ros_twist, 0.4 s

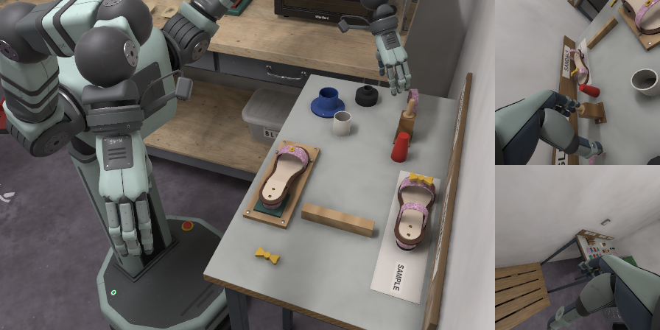R 541 -293 1258, 0 -1 -100, 72 -69 0, 81, tips 13 -10 103, 18 89 104, 3 90 105, -11 90 102. L 536 429 1051, 11 14 -98, -79 62 0, 66, tips 13 -1 105, 18 -80 107, 3 -79 105, -10 -79 102. Base. Camera 906 -481 1721, -48 52 -71, 77 64 -6

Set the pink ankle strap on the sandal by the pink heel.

right_twist: {linear: {x: 0.001, y: 0.001, z: 0.000}, angular: {x: 0.00, y: 0.00, z: 0.00}}
right_gripper: {position: 0.081}
right_thumb: {thumb_x: 0.000, thumb_y: 0.000, thumb_z: 0.000}
right_index: {index_x: 0.000, index_y: 0.000, index_z: 0.000}
right_middle: {middle_x: 0.000, middle_y: 0.000, middle_z: 0.000}
right_ring: {ring_x: 0.000, ring_y: 0.000, ring_z: 0.000}
left_twist: {linear: {x: 0.063, y: 0.182, z: -0.074}, angular: {x: 0.09, y: -0.13, z: -0.66}}
left_gripper: {position: 0.068}
left_thumb: {thumb_x: 0.001, thumb_y: 0.006, thumb_z: -0.002}
left_index: {index_x: -0.002, index_y: 0.004, index_z: -0.002}
left_middle: {middle_x: 0.000, middle_y: -0.003, middle_z: 0.000}
left_ring: {ring_x: 0.000, ring_y: 0.000, ring_z: 0.000}
cmd_vel: {linear: {x: 0.000, y: 0.000}, angular: {z: 0.000}}
